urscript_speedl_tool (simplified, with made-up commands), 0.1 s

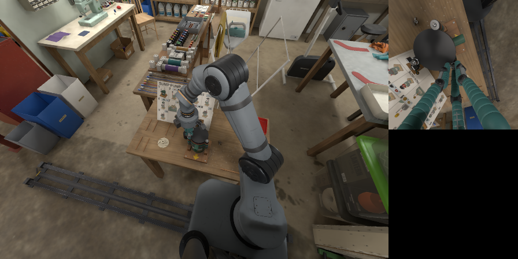R -29 702 413, 1 100 -1, 9 -1 -100, 15. Base. Head 15 57. Camera 915, 0 84 54, 100 0 0

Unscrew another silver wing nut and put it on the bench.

speedl(in_tool([-0.004, 0.005, 0.000, -0.01, 0.00, -2.06]), a=5)
rq_move(254)
set_base([0.000, 0.000, 0.00])
set_head([0.00, 0.00])
